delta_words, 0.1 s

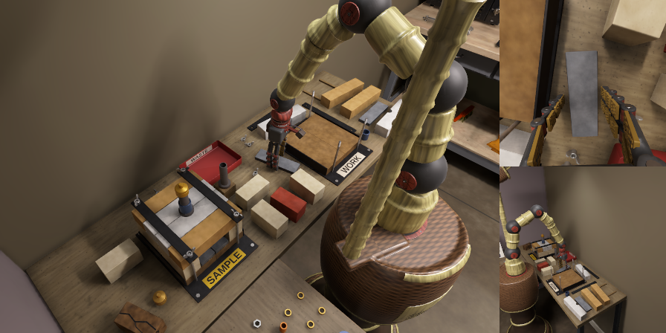R 109 956 909, 0 100 0, -49 0 -87, 70. Base. Camera 981, 0 74 67, 100 0 0

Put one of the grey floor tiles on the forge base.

R right 1 down 1 near 1 tipaway 0 B500500500
